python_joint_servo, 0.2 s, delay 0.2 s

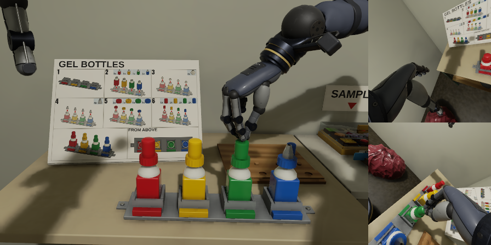R joints 118 57 -116 125 93 -43 14, 448 -133 167, 1 1 -100, 59 81 1, 0, tips 15 41 124, 23 49 125, 6 50 125, -10 41 61, -21 40 55. L joints 100 53 -67 111 76 -97 53, 522 227 324, 0 0 -100, -100 0 0, 96, tips 15 12 123, 21 -106 124, 4 -106 125, -13 -107 122, -28 -104 102. Torso joints 588. Base. Camera 201 323 351, 62 -72 -31, -75 -66 2
right.servo_j([2.059, 1.001, -2.026, 2.187, 1.616, -0.753, 0.240])
right.gripper.move(0.000)
right.move_thumb(0.015, 0.041, 0.124)
right.move_index(0.023, 0.049, 0.125)
right.move_middle(0.006, 0.050, 0.125)
right.move_ring(-0.010, 0.041, 0.061)
right.move_little(-0.021, 0.040, 0.055)
left.servo_j([1.747, 0.926, -1.161, 1.931, 1.320, -1.689, 0.932])
left.gripper.move(0.096)
left.move_thumb(0.015, 0.012, 0.123)
left.move_index(0.021, -0.106, 0.124)
left.move_middle(0.004, -0.106, 0.125)
left.move_ring(-0.013, -0.107, 0.122)
left.move_little(-0.028, -0.104, 0.102)
torso.move(0.588)
base.move(0.000, 0.000, 0.000)

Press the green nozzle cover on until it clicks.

right.servo_j([2.025, 1.000, -2.038, 2.183, 1.581, -0.735, 0.245])
right.move_thumb(0.016, 0.048, 0.122)
right.move_index(0.022, 0.045, 0.124)
right.move_middle(0.006, 0.045, 0.124)
left.servo_j([1.746, 0.920, -1.163, 1.921, 1.318, -1.688, 0.928])
torso.move(0.587)
